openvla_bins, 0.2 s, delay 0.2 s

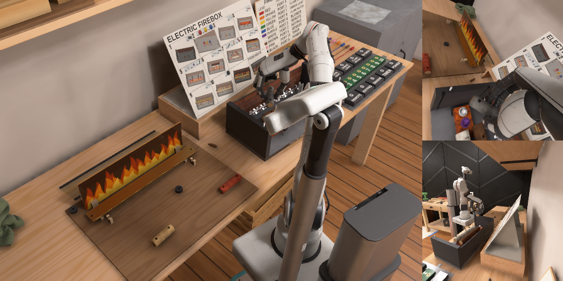R 237 -181 1612, 1 73 69, -100 -6 7, 22, tips 22 46 176, 34 89 177, 9 89 178, -14 60 80, -31 60 73. Base. Camera 1199, 0 -73 -68

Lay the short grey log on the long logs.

138 137 149 128 126 125 13 128 128 128 128 128 128 128 128 128 128 128 128 128 128 128 128 128 128
